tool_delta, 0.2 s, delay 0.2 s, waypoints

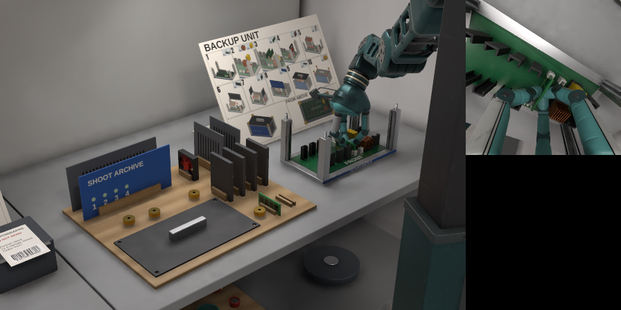R 285 780 1561, -1 100 1, 78 0 63, 0, tips 0 -11 149, 5 3 147, -5 3 147. Base. Camera 816, 0 46 89, 100 1 0

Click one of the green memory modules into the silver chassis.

R500500503500500500517t500520489i480488484m519488484 B500500500
